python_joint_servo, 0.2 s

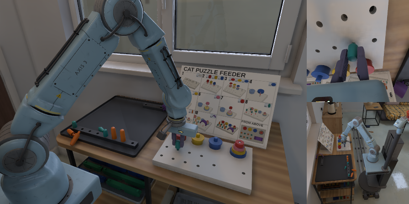R joints 40 38 4 115 -14 31 -39, 428 -278 58, 0 0 -100, 1 100 0, 19. Torso joints 494. Base. Camera -156 -474 532, 81 39 -44, 42 -91 -3
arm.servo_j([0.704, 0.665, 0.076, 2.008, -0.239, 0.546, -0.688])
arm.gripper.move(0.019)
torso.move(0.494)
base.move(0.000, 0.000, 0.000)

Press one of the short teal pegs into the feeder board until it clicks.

arm.servo_j([0.702, 0.676, 0.074, 2.008, -0.237, 0.532, -0.684])
arm.gripper.move(0.000)
